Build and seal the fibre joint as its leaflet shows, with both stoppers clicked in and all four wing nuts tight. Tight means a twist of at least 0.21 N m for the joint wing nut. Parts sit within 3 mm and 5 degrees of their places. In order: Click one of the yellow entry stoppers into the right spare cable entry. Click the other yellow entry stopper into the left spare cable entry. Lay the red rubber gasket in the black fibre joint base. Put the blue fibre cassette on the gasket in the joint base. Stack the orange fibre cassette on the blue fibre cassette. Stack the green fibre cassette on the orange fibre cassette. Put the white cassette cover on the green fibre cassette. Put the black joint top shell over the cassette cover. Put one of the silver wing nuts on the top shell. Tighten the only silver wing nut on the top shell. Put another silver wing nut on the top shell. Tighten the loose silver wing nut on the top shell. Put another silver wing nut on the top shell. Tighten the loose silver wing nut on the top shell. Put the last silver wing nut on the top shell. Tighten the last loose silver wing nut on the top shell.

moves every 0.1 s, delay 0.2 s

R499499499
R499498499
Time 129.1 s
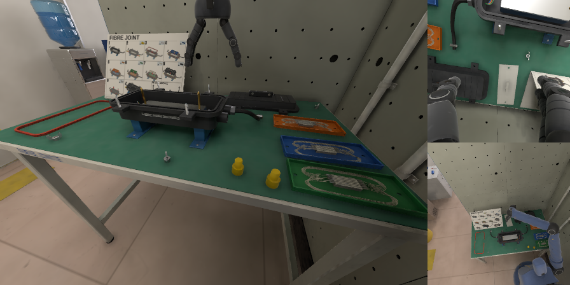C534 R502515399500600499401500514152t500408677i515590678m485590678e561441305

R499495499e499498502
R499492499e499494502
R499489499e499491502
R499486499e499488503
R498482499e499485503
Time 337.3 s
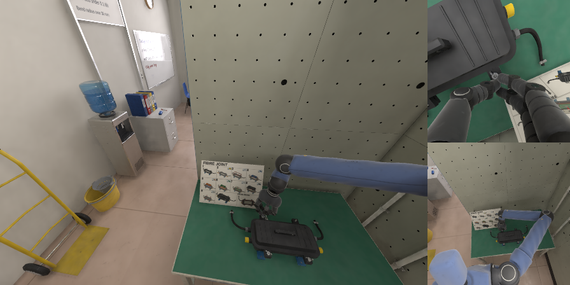C534 R572698364493600503419493558000t500492676i515506677m485505676e667579315

hold
hold
R499499499
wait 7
Rt500505498i500492496m500497499
Rt500501500i500498499m500499500
Rt500499500i500501500m500501500
Rt500498500i500502500m500502500
Rt500496500i500503500m500504500
Rt500495500i500505500m500505500
Rt500485500i500515500m500514501
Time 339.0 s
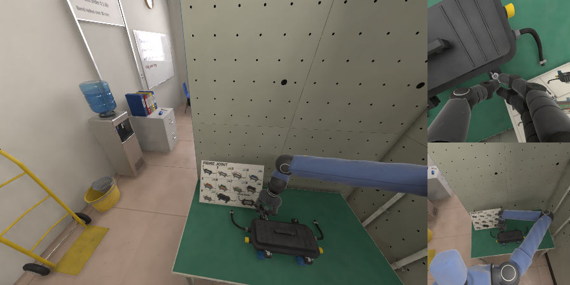C534 R572698364493600503419493558000t500490676i515509678m485507676e667579315

Ri500514500m500514501
Rm500511501
Rt500497501m500506501
R499498499i500501501
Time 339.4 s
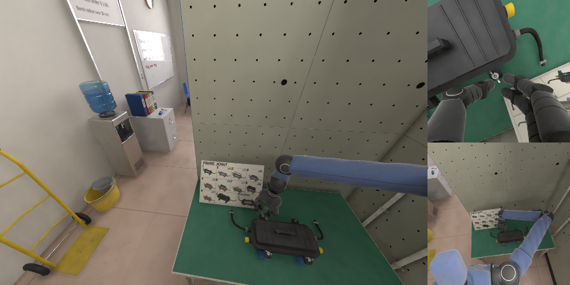C534 R572698364493600503419493558021t500477676i515522678m485519677e667579315

hold
hold
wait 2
R498497500499500497500e494493509
R497496498498500495500e488487517
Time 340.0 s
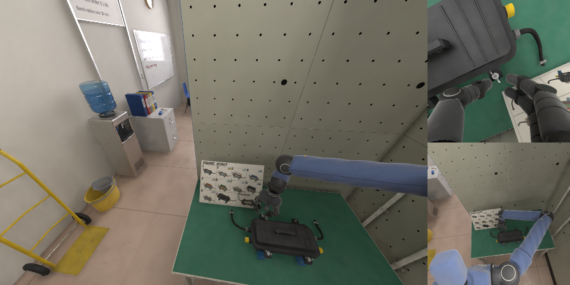C534 R572698363494600503419493558026t500475677i515524679m485523678e667579315

R493496492498500495500e485486519
R489498484498500496500e487492515
R484498486e488496513
R481499492499500499500e486492516
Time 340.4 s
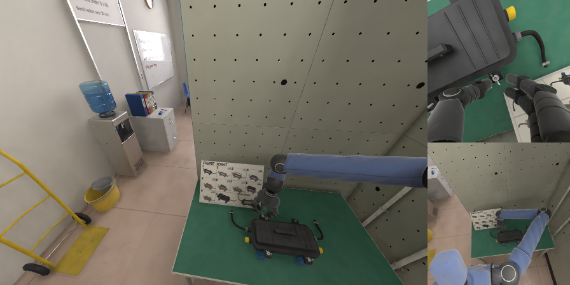C534 R570697359500600500418500558026t500475677i515524679m485523678e662574322

R480499500e483488519
R480498509t500502499e483490518
R486499515
R494499519t500504498
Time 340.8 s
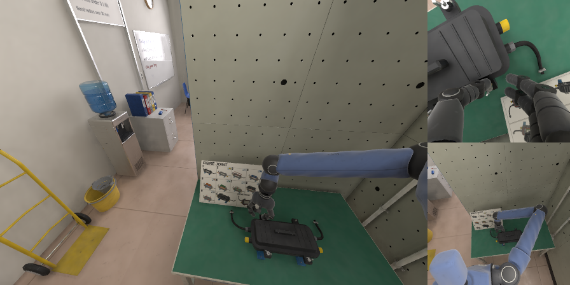C534 R563697360501600500418501558029t500472678i515524679m485523678e655570330

R504499519t500504498
R512499516t500503499
R518499508
R520499499501500500500
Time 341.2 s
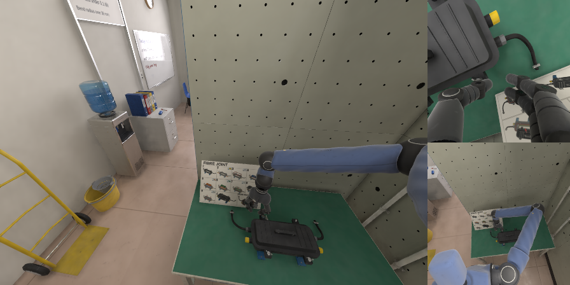C534 R564698367501600499419501558023t500478675i515524679m485523678e654570330

R517499490t500497501
R512499483t500496502
R503499479t500495502e510500490
R494499480t500494502e503500497
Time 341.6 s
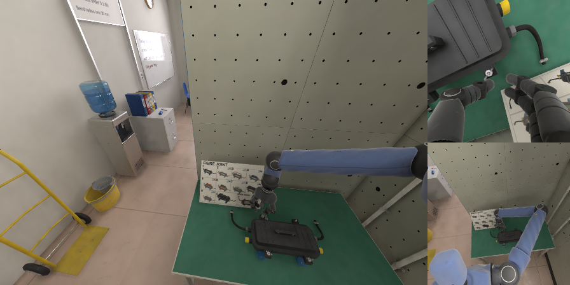C534 R571698364500600500419500558022t500479675i515524679m485523678e660569325

R485499485
R480500491t500496501
R478499500
R480499508t500501500
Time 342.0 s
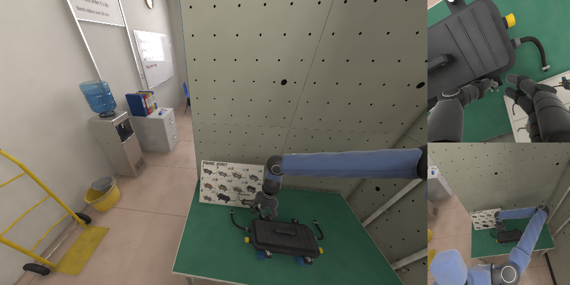C534 R566698358501600500419500558030t500471678i515524679m485523678e658570326

R486499515t500504499
R494499519t500506499
R504498520t500506498
R514498521t500508498e506495495
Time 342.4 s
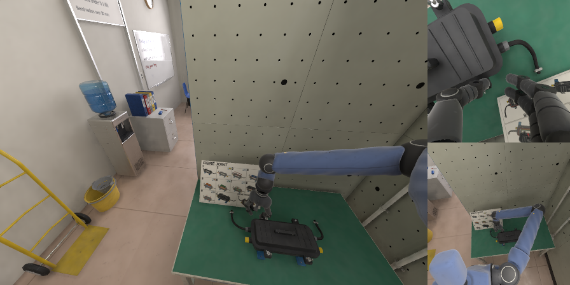C534 R561698362501600499419501558032t500469678i515524679m485523678e653571331

R519500511t500504499e512494490
R520499501
R517499489
R512498482t500496501
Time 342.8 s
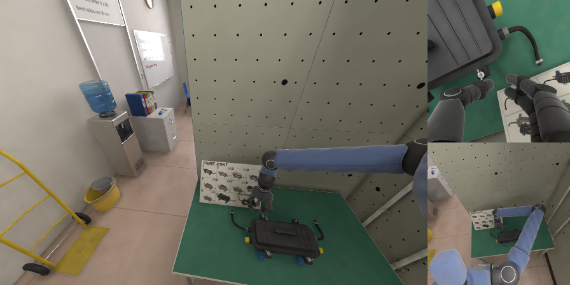C535 R568698367500600500419501558021t500480675i515524679m485523678e656569328

R503499479t500495502
R495499479t500494502
R486500484t500494502
R480500491t500496501
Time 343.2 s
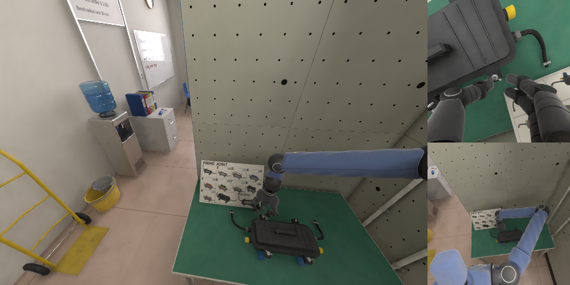C534 R570698360500600500419500558024t500477676i515524679m485523678e660569324

R478500500
R481499508e486501513
R486498515t500503499e489497511
R493498520t500504499
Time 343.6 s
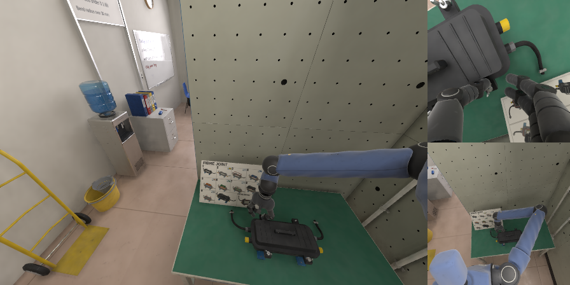C534 R562698360501600500419501558031t500470678i515524679m485523678e655571329

R503499520t500505498
R514499520t500507498
R519499510
R520499501
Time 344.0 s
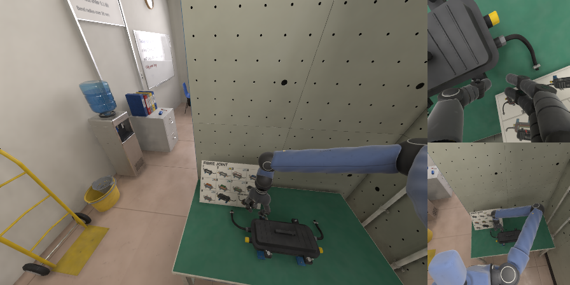C534 R564698367501600499419501558025t500476676i515524679m485523678e654570331

R518499490
R512499483t500497501
R503499479t500495502
R494499480t500494502
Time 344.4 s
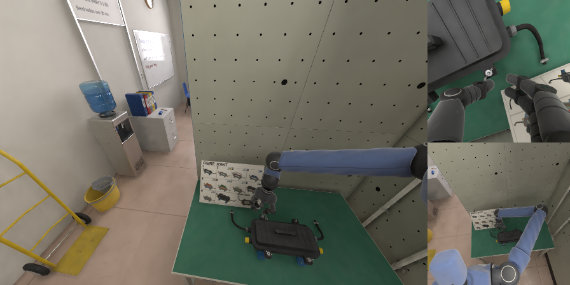C534 R571698364500600500419500558021t500480675i515524679m485523678e659570325

R486499484e496501504
R480499491t500496501
R478499500
R480499508t500501500
